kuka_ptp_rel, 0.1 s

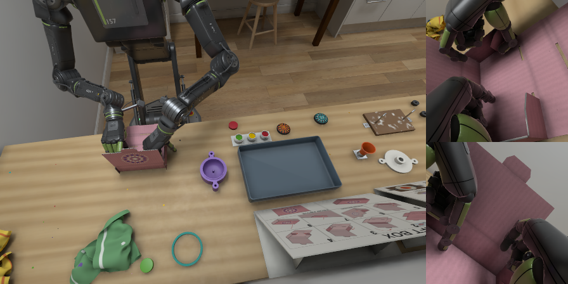R joints 15 20 -48 107 -35 -55 62, 516 -63 31, 59 3 -81, 81 5 59, 36, tips 15 12 111, 15 82 113, 6 44 74, -10 40 66, -21 39 59. L joints 47 27 -55 87 62 -64 -35, 516 62 17, 15 8 -99, -25 97 4, 65, tips 15 9 124, 15 -99 126, 6 -43 74, -10 -40 66, -22 -39 60. Torso joints 370. Base. Camera 920 207 749, -51 7 -86, 14 99 0

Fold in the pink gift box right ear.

R: GRIP(36.1)
L: GRIP(49.8)
